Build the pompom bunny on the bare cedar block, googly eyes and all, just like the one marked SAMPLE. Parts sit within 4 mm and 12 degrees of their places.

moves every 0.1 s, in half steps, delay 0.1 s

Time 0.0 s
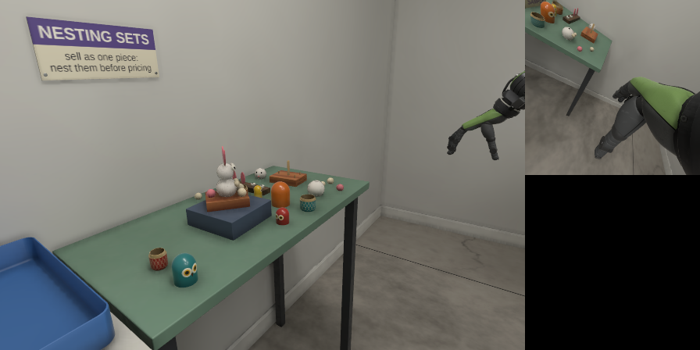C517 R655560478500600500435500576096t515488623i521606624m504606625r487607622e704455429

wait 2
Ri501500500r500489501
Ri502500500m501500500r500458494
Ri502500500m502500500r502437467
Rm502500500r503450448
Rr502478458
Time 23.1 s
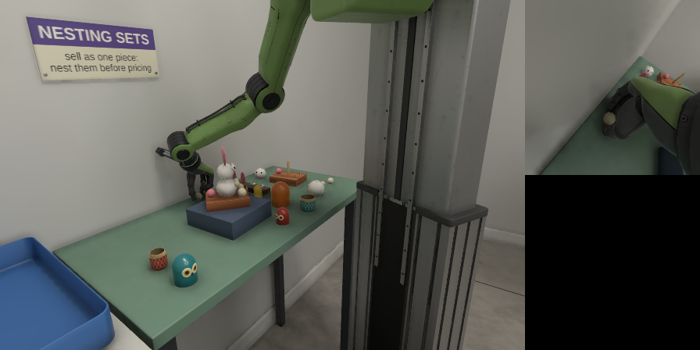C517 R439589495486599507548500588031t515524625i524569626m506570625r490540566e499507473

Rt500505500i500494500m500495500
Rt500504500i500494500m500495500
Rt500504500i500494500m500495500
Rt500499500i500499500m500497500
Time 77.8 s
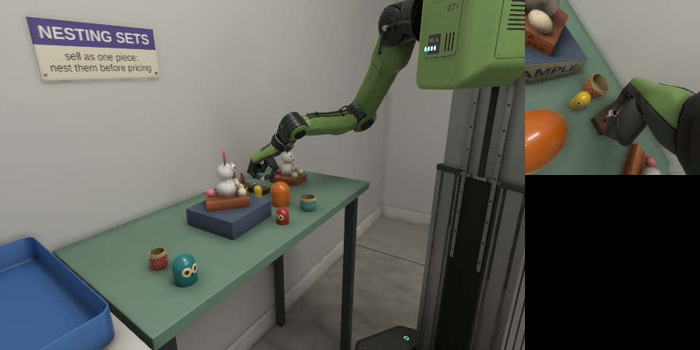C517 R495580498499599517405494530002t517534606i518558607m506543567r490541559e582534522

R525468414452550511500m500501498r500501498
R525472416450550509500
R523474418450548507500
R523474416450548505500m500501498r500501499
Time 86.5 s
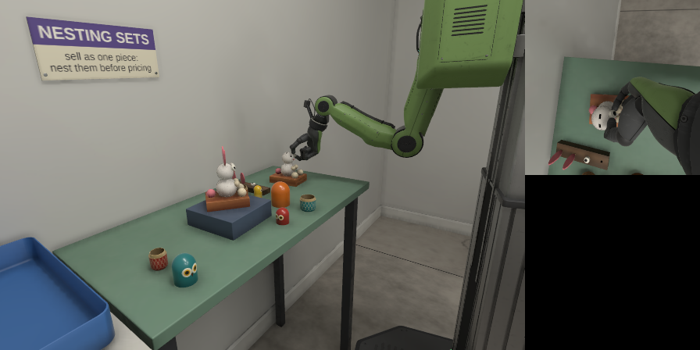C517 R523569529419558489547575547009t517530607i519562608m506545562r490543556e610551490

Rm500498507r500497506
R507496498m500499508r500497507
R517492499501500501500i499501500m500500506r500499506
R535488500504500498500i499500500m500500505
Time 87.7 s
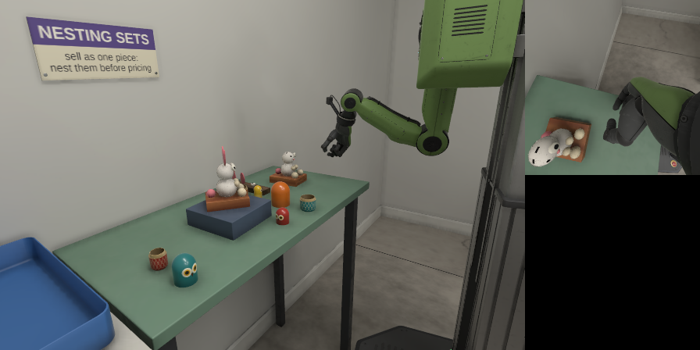C517 R557569532437577490557554562010t517529606i517565608m506543574r490540566e635551497

R592510510509486470500
R582508509509488473500
R567508508506488476500
R547506506504492481500
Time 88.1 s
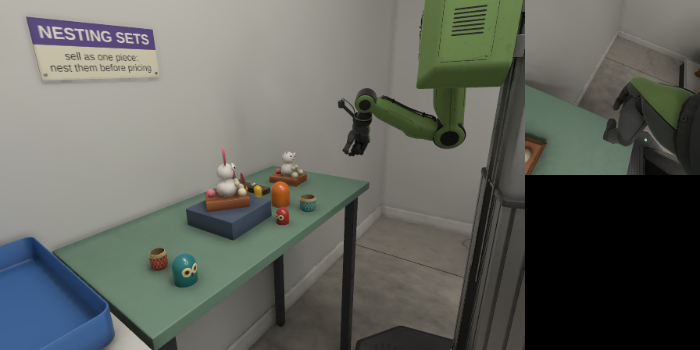C517 R577572533457590490559537572010t517529606i517565608m506543574r490540566e650546502

R530502503502496489500
R516500501501498493500
hold
hold
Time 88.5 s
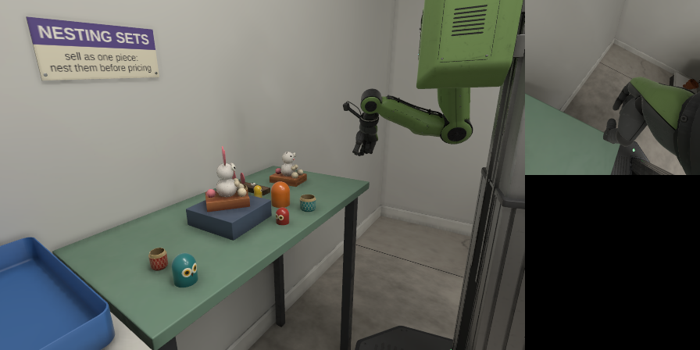C517 R585573534466594490559529575010t517529606i517565608m506543574r490540566e655544505

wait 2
R500500500 B500500501
B500500506
B500500516
B500500527
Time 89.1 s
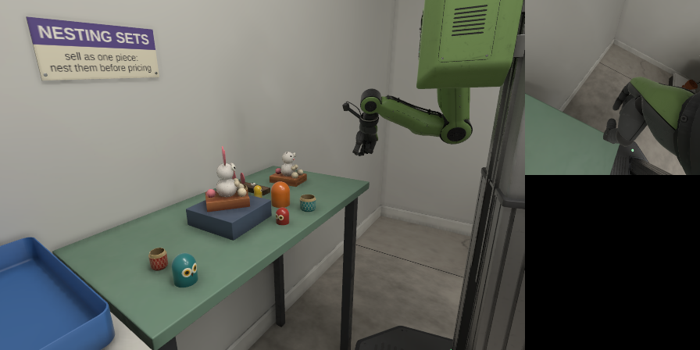C517 R585573534467594490559529575010t517529606i517565608m506543574r490540566e655544505

R497500500 B500500536
B500500544
R499500499500498500500 B500500552
B500500559
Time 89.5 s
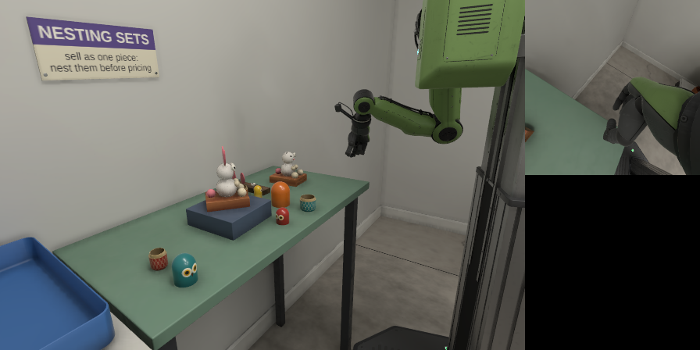C517 R575573530468594486551529581010t517529606i517565608m506543574r490540566e647544508

B500500565
B500500570
B500500575
B500500578
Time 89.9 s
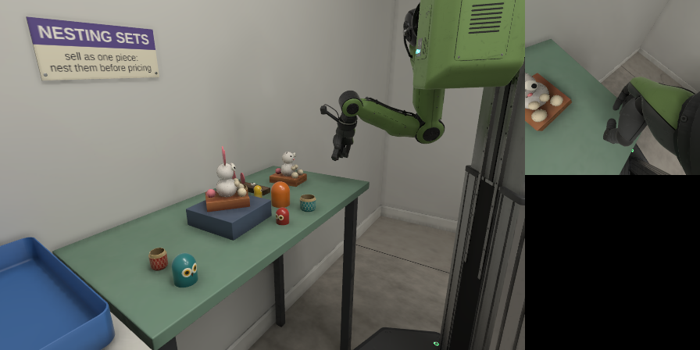C517 R558573518471594480533529590010t517529606i517565608m506543574r490540566e633544511

B500500579
B500500580
B500500579
B500500578
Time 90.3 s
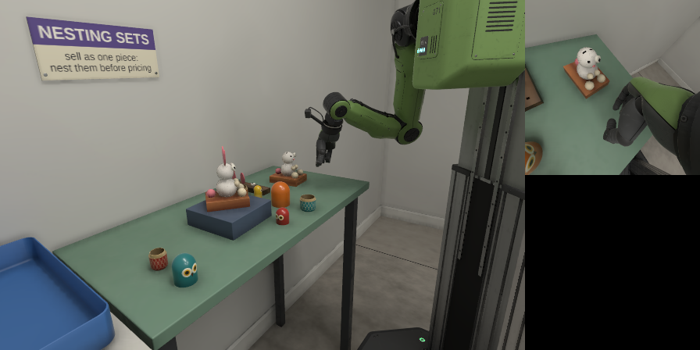C517 R540573500477594474511529595010t517529606i517565608m506543574r490540566e615544512

B500500576
B500500571
B500500566
B500500560
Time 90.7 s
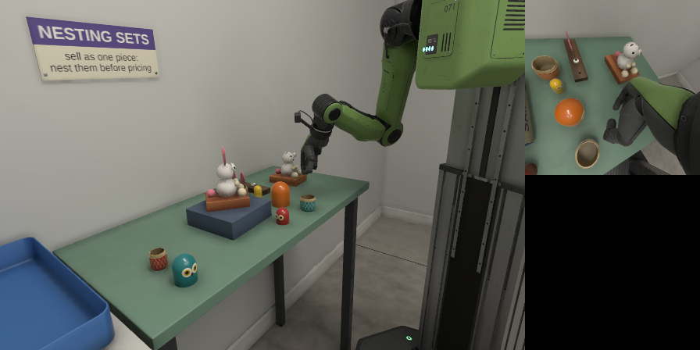C517 R527573480484594469489529595010t517529606i517565608m506543574r490540566e597544508

R500500500 B500500553
B500500545
B500500537
B500500528
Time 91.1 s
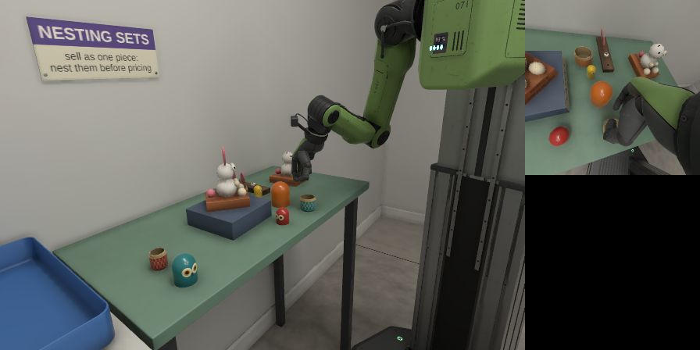C517 R521573463489594467473529592010t517529606i517565608m506543574r490540566e586544503

B500500519
B500500509
R502500502 B494500501
B480500498
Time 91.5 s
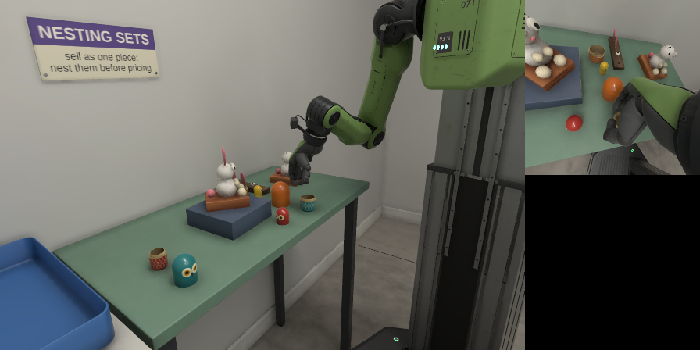C517 R519573457491594466468529590010t517529606i517565608m506543574r490540566e582544500

B465500497
B457500497
B458500497
B468500498
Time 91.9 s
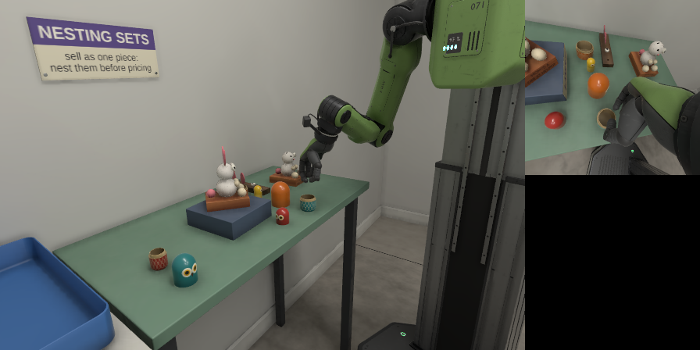C517 R531573465491594466468529590010t517529606i517565608m506543574r490540566e593544507

B485500499
hold
hold
R498500498500502500500
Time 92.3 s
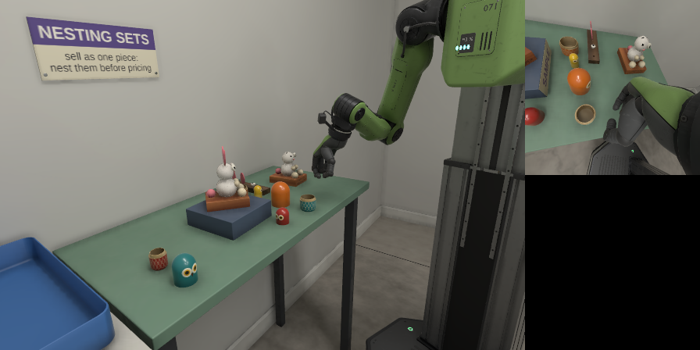C517 R539573470490594466469529590010t517529606i517565608m506543574r490540566e601544512

hold
hold
hold
hold
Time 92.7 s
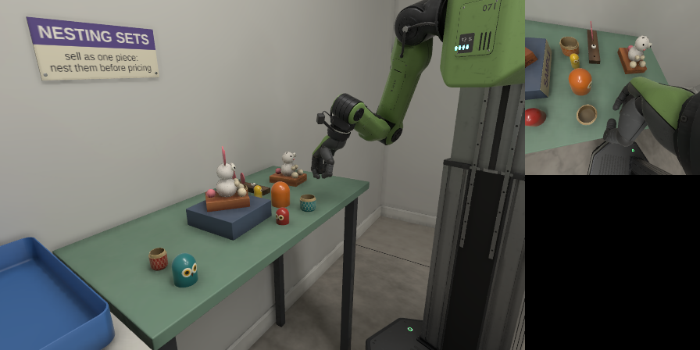C517 R538573469490594466469529590010t517529606i517565608m506543574r490540566e601544512

hold
R500500500
hold
R493500505502498500500
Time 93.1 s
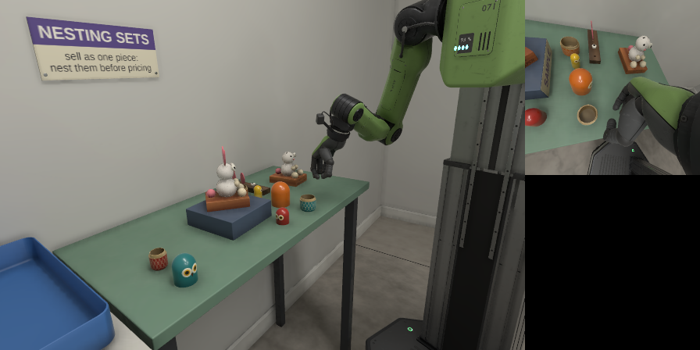C517 R538573469490594466469529591010t517529606i517565608m506543574r490540566e601544512

R481500513506496501500
R467500525512496502500
R451500534516494501500
R435500545522494500500
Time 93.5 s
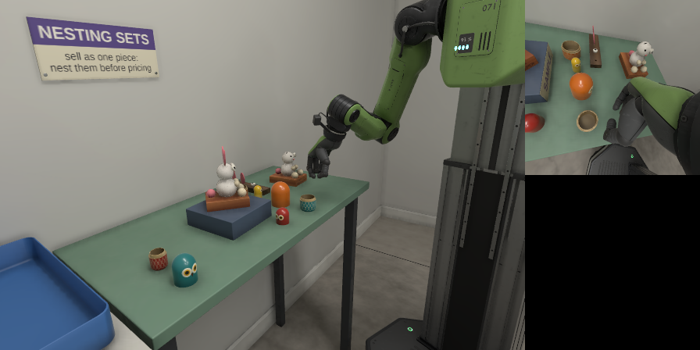C517 R534573472490595471467525591010t517529606i517565608m506543574r490540566e597543514

R423500553525494498500
R418500558527496497500
R416498562525498494500
R415500564521498494500
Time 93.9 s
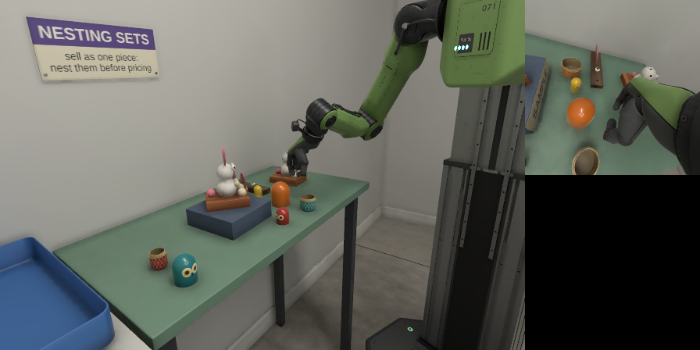C517 R519574484493599488463509593010t517529606i517565608m506543574r490540566e584539516

R415506564519500493500
R420512561514502492500
R424518559511502494500
R435524553507502495500
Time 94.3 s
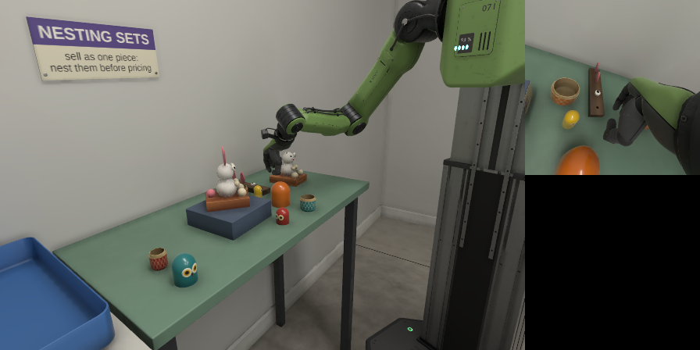C517 R500575498499600502464498593010t517529606i517565608m506543574r490540566e571535515

R447526545503502496500
R459526535500502498500
R471526527500500498500
R485524516
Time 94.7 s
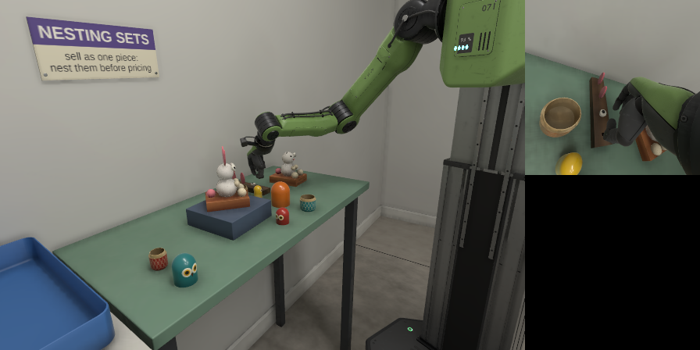C517 R488581508503600505465497594010t517529606i517565608m506543574r490540566e564532512

R497518506498500502500
R500510500
R502504500500500500500
hold
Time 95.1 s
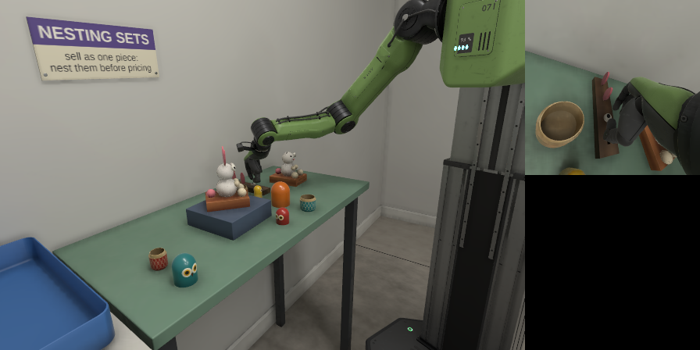C517 R486585510504600504465498594010t517529606i517565608m506543574r490540566e563532511

hold
R500506498
R500512498498498500500
R500518500
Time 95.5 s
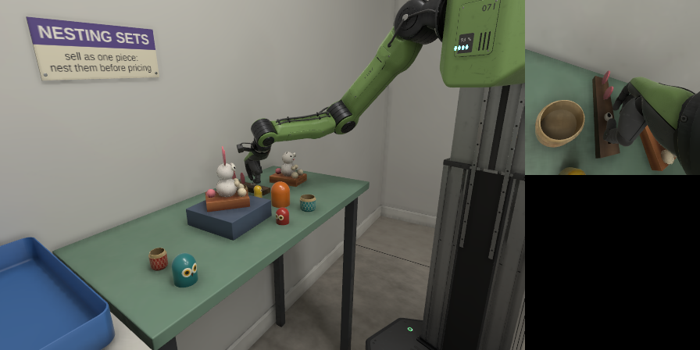C517 R486586510504600503465498594010t517529606i517565608m506543574r490540566e563532511

R500520500498500500500
R500516500
R500510500
hold
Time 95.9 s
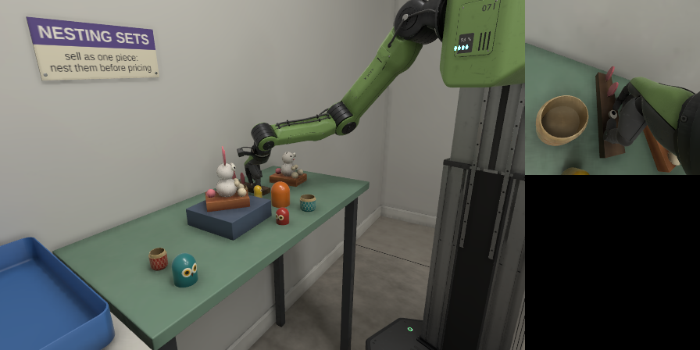C517 R486590510504600502464499593010t517529606i517565608m506543574r490540566e563533510

Ri500501500
R500502498500500500500
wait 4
Rt501502500i500498501
Rt500505500i500496501
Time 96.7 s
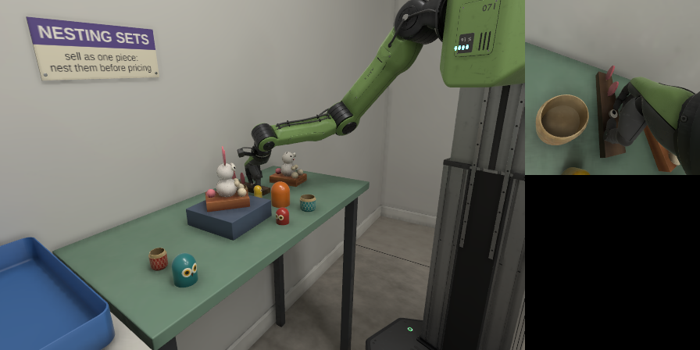C517 R486590510504600502464500593011t517529606i518566607m506543574r490540566e563533510

hold
Rt500503500i500495500
Ri500495500
Rt500499500i500499500
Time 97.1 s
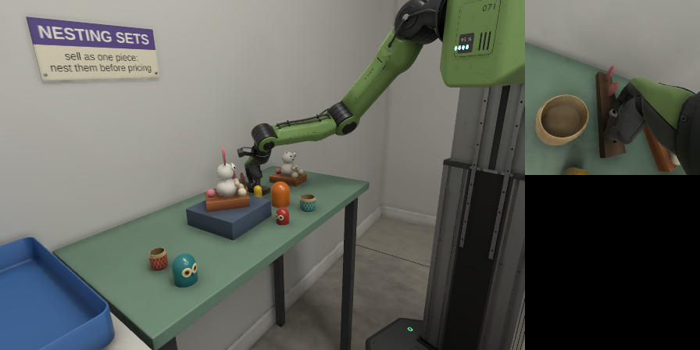C517 R486590510504600502464500593004t517533606i518561608m506543574r490540566e563533510

Rt500500499i500499499
Rt501504497i501496498m500500497r500500497
Rt501506496i501494497
R500494500m500500497r500500497
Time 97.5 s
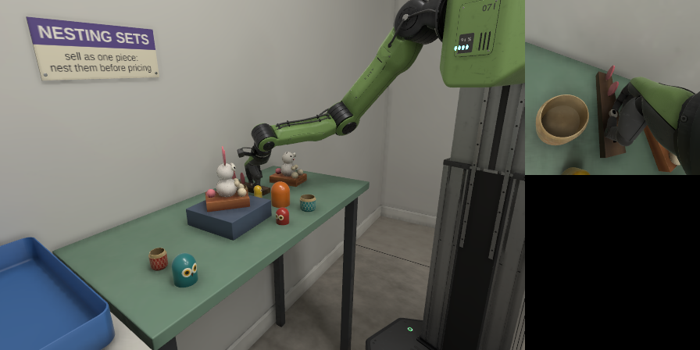C517 R486590510504600502464500593003t518533605i518560607m506543572r490541564e563533510

R500484500502500500500t501506498i501494498m500500497r500500497
R500470498504500501500t500503500i500497500m500500497
R500460498504502501500t500501500m500500497r500500497
R500464500504502501500m500500497r500501497
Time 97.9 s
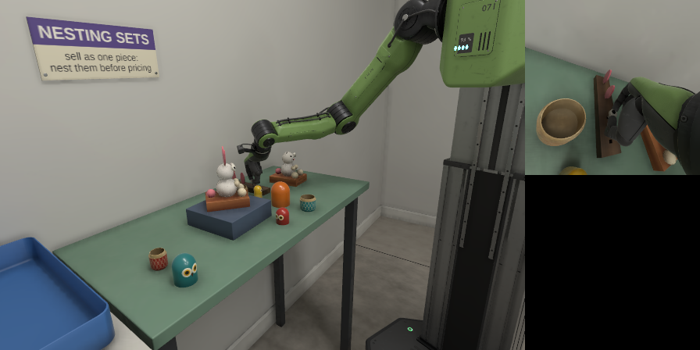C517 R486586510504600504464498593003t518534606i518560608m506543568r490541561e563533511

R500474500t500502499
R500486500m500501498r500501499
R500494500500502498500
hold
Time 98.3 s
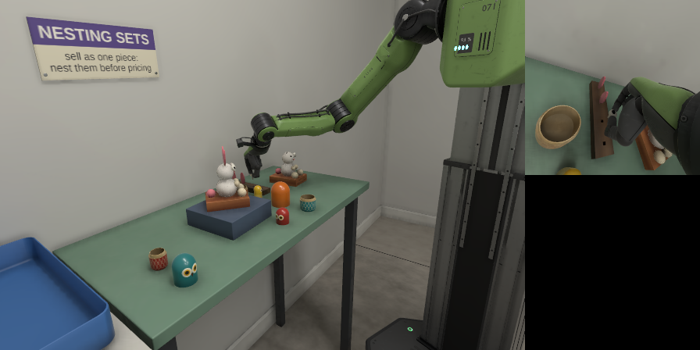C517 R486581510503600505465496594003t518534606i518560608m506544565r490542558e562531512

R500500498500500500500
hold
hold
R500494500
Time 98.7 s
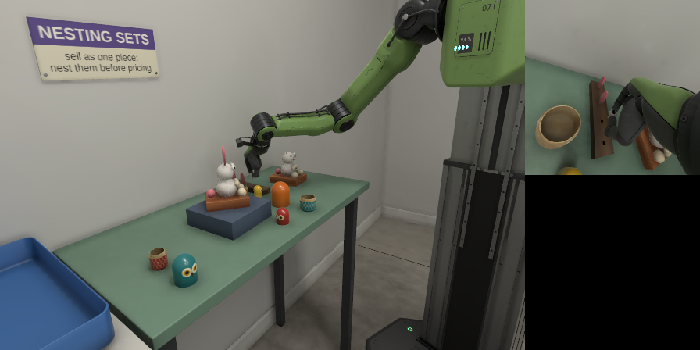C517 R486581510504600505466496594003t518534606i518560608m506544565r490542558e562531512

R500482500e500482500
R500466500e502464500
R502454500e502456502
R502446500e499456504
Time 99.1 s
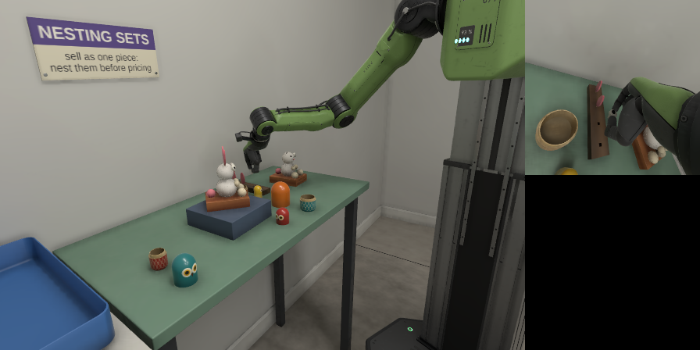C517 R486575510504600505466496594003t518534606i518560608m506544565r490542558e562527512

R500446500e500454502
R500452500e500456500
R500456500e500458500
R500456500e500456500
